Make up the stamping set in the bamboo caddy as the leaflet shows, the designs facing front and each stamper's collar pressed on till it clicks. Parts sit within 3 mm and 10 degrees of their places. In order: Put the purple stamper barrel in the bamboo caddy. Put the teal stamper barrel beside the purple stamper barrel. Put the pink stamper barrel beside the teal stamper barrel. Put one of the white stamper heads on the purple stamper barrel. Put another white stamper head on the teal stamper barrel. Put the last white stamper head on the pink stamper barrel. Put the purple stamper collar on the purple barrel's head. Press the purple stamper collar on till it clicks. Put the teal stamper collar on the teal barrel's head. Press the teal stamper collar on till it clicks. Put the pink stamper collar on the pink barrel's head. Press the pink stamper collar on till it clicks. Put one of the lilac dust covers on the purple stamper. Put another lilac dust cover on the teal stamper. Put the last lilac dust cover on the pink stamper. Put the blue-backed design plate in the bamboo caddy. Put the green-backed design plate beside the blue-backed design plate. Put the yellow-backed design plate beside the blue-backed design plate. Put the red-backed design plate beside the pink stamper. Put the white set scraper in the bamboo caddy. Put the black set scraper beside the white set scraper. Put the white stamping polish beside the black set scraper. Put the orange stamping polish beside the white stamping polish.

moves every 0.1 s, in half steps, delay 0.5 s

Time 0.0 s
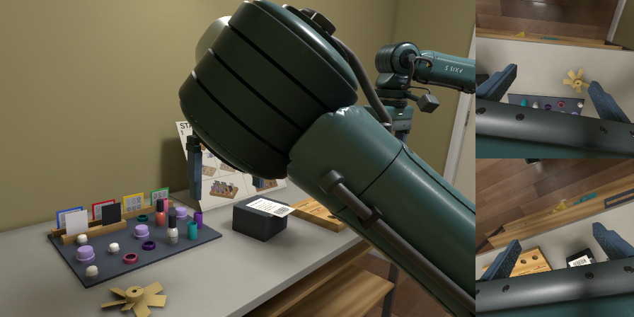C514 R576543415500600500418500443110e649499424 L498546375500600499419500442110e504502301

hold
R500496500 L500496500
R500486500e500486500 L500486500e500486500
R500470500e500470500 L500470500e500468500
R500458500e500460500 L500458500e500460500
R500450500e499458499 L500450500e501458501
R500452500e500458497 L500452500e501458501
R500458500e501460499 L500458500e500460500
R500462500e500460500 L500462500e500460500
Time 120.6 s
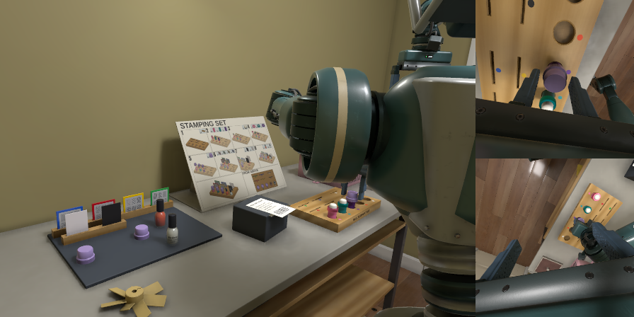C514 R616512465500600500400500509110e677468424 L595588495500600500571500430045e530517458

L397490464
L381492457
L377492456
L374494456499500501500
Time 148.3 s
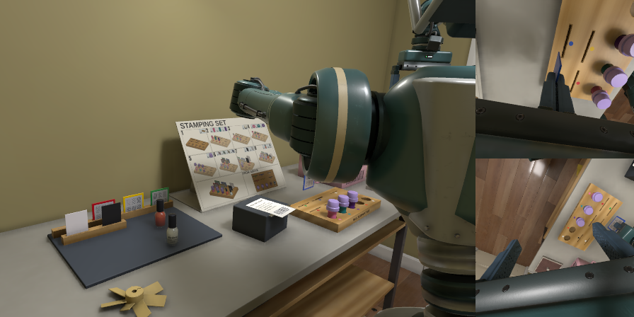C514 R616512465500600500400500509110e677468424 L564578506500600500571500429001e509513455

hold
L500500500
L500502500
L500506500
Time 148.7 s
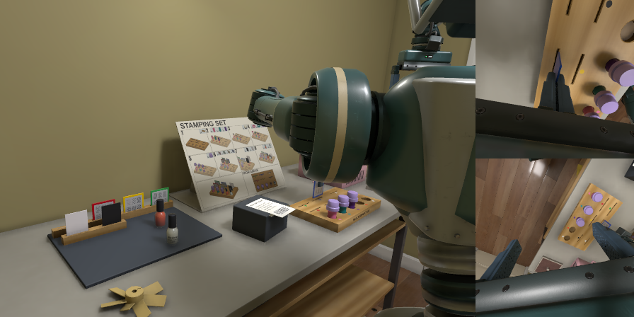C514 R616512465500600500400500509110e677468424 L571586509500600500571500430001e518518457

L501508501
L501510501
L500512500
L497512500
L499512499
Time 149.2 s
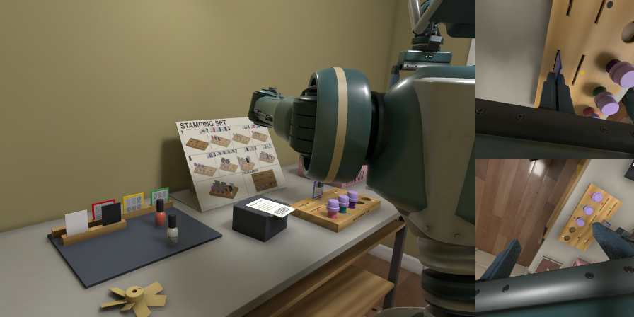C514 R616512465500600500400500509110e677468424 L571586509500600500571500430001e519518457

L500512500
L500510500
L500510500
L500512500
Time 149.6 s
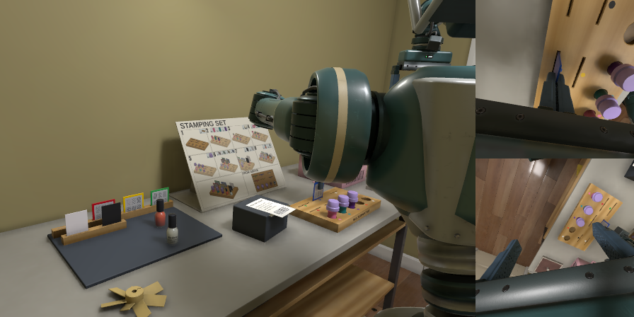C514 R616512465500600500400500509110e677468424 L571588509500600500571500430001e519519457

L500508500
L500506500
hold
hold
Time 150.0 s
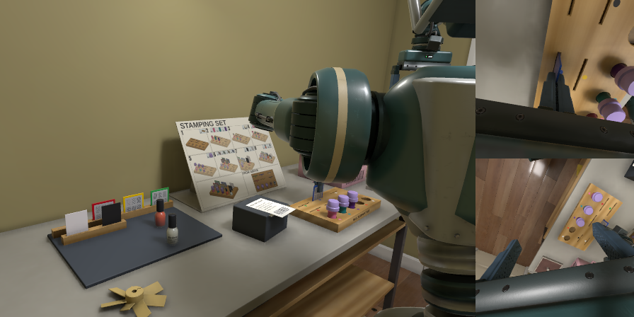C514 R616512465500600500400500509110e677468424 L571591509500600500571500429001e519520457

L500500500
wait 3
L500500500500500500512
hold
hold
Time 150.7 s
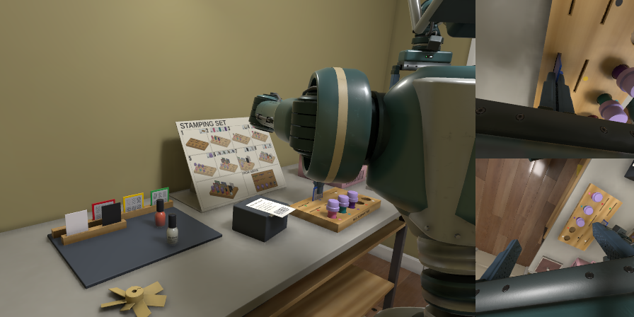C514 R616512465500600500400500509110e677468424 L571591509500600500571500430001e519521457

hold
L500494500
L500474500
L496456499
L487452493
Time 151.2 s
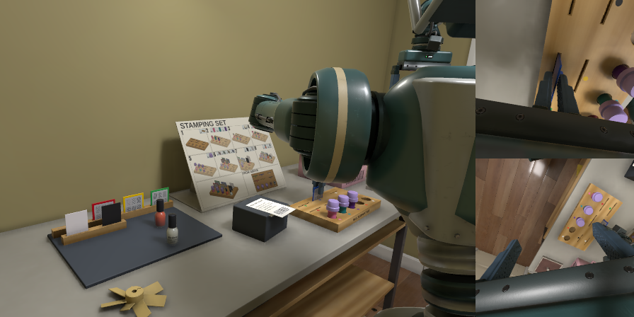C514 R616512465500600500400500509110e677468424 L571591509500600500571500430013e519521457

L474456484500500500505
L448472471501500499500
L424482459503500497500
L403488448504500496500
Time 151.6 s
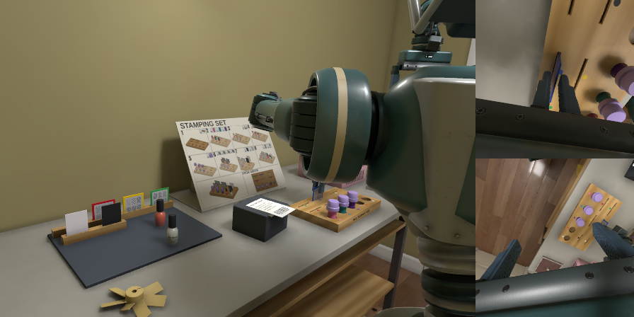C514 R616512465500600500400500509110e677468424 L571589509500600500571500430013e519519457

L392488443505502494500
L385488442507502493500
L385488445507502493500
L382488445507500493500
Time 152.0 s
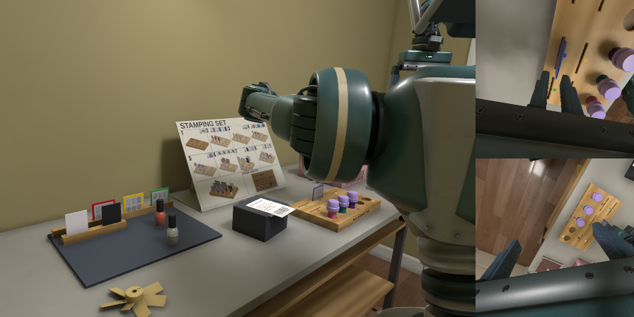C514 R616512465500600500400500509110e677468424 L565580506500600501571500430018e510514455

L382488448508500491500
L379488450508502491500
L380488456508502491500
L378488460508502491500
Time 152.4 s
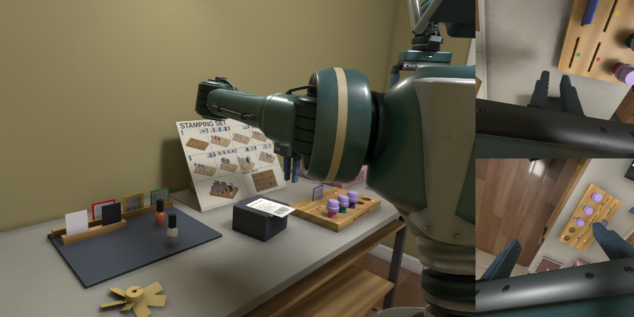C514 R616512465500600500400500509110e678468424 L539577492506600506570500429018e478513435

L376490466508502491500
L375488473508500491500
L375488482508500491500
L375488493508502491500
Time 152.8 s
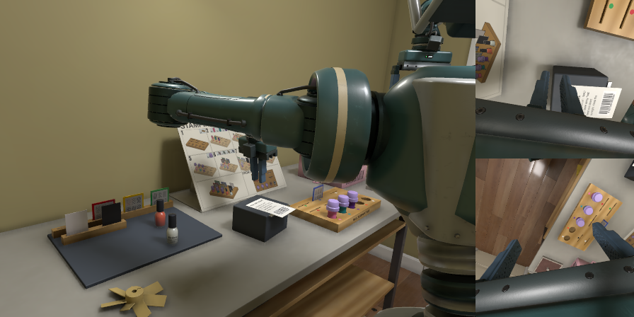C514 R616512465500600500400500509110e678468424 L513574480513598513570500428018e461515408

L374488506507502493500
L376490524505500494500
L391494541504500496500
L413500550503502497500
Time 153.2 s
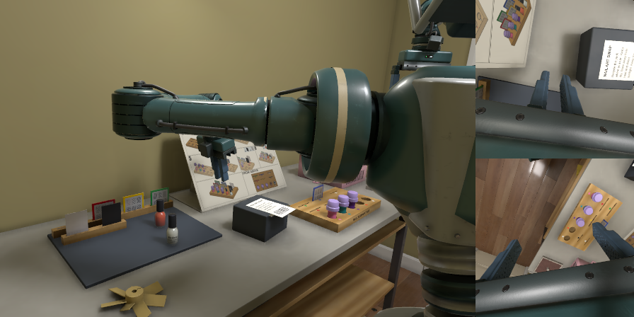C514 R616512465500600500400500509110e678468424 L485571473520596520569500428018e456517388

L439510550
Re499500501 L466528537501500501500e512496552
L484544523
L495550512
